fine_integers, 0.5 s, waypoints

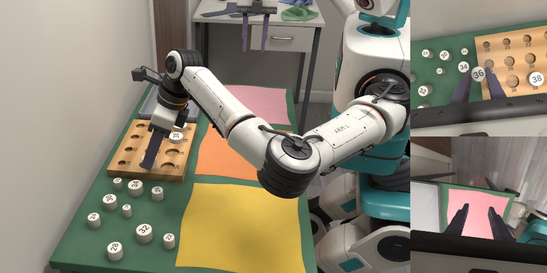R 414 -236 999, -1 9 -100, -98 -18 0, 50. L 542 350 919, 34 7 -94, 18 -98 -1, 35. Base. Camera 200 1015 1468, 25 -80 -55, -95 -30 0
41439,-23612,99899,-23632,19754,1009,5001,54206,35038,91939,-30451,-2712,-5441,3476,0,0,0

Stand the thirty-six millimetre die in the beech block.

41398,-23633,99811,-23629,19756,1014,5001,52662,27132,91836,-30501,-2683,-5384,2977,-3,5,5
